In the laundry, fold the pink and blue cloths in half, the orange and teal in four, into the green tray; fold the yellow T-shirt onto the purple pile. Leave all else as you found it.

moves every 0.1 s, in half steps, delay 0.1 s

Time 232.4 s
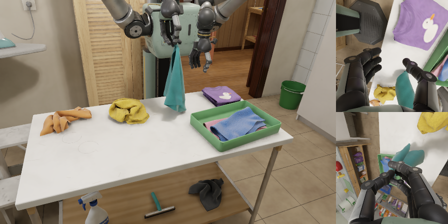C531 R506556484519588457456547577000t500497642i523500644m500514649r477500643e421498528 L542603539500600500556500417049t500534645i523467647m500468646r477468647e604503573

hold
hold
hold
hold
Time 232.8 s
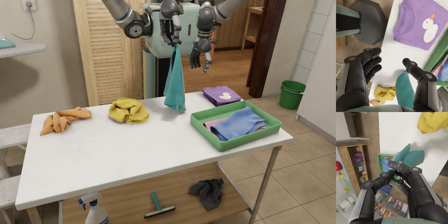C531 R506556484519588457456547577000t500497642i523500644m500514649r477500643e421498528 L542603539500600500556500417049t500534645i523467647m500468646r477468647e604503573

hold
hold
hold
hold
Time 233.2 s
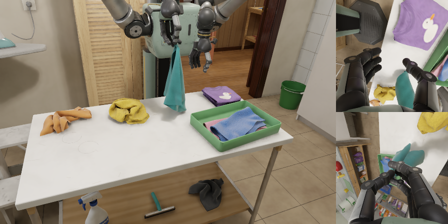C531 R506556484519588457456547577000t500497642i523500644m500514649r477500643e421498528 L542603539500600500556500417049t500534645i523467647m500468646r477468647e604503573

hold
hold
hold
hold
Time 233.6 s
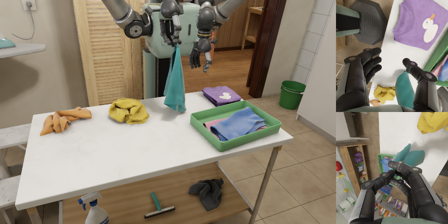C531 R506556484519588457456547577000t500497642i523500644m500514649r477500643e421498528 L542603539500600500556500417049t500534645i523467647m500468646r477468647e604503573

hold
hold
hold
hold
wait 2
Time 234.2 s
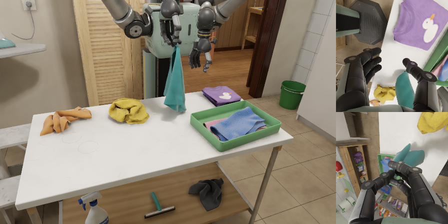C531 R506556484519588457456547577000t500497642i523500644m500514649r477500643e421498528 L542603539500600500556500417049t500534645i523467647m500468646r477468647e604503573

hold
hold
hold
hold
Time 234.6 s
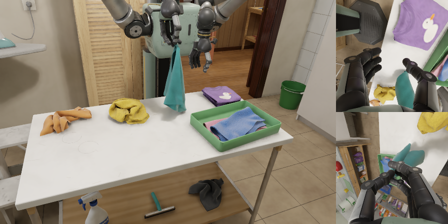C531 R506556484519588457456547577000t500497642i523500644m500514649r477500643e421498528 L542603539500600500556500417049t500534645i523467647m500468646r477468647e604503573

hold
R503496504501506498500
R504492505501510494500
R506488506502516492500
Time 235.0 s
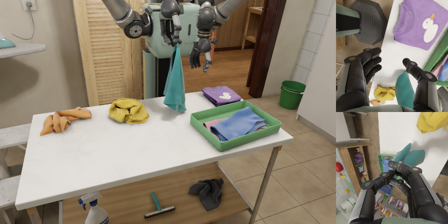C531 R506555484519588457459547578000t500497642i523500644m500514649r477500643e421497528 L542602539500600500556500417049t500534645i523467647m500468646r477468647e604503573

R506486506503522490500
R506486506504524488500
R506486506505522487500
R508486506502522488500
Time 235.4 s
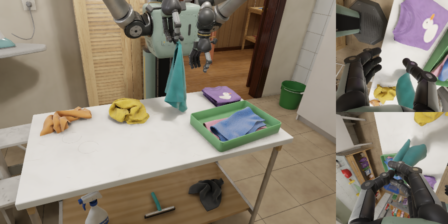C531 R507553484520588456476547585000t500497642i523500644m500514649r477500643e422497528 L542603539500600500556500417049t500534645i523467647m500468646r477468647e604503573

R508486506502524488500
R508484506504524488500e510490507
R508484506504522488500e507484517
R508484506504522488500e507482522
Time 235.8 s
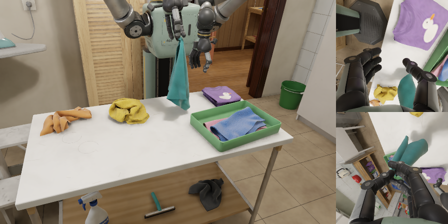C531 R509550485520587455496546589000t500497642i523500644m500514649r477500643e423495529 L542603539500600500556500417049t500534645i523467647m500468646r477468647e604503573

R506486506504522488500e506488514
R504488505503520490500
R504492505501514494500
R503494504500506496500
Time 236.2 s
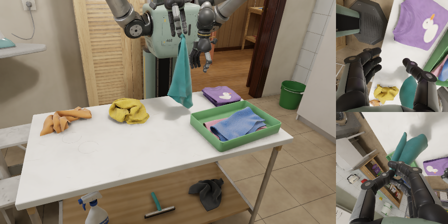C531 R510547486520587455514544589000t500497642i523500644m500514649r477500643e424493532 L542603539500600500556500417049t500534645i523467647m500468646r477468647e604503573

hold
hold
hold
hold
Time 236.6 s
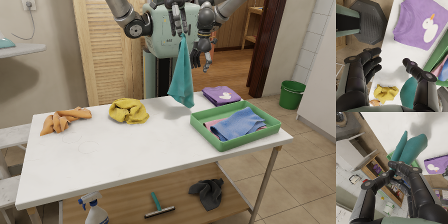C531 R510547486521587454515543589000t500497642i523500644m500514649r477500643e424493532 L542602539500600500556500417049t500534645i523467647m500468646r477468647e604503574

hold
hold
hold
hold
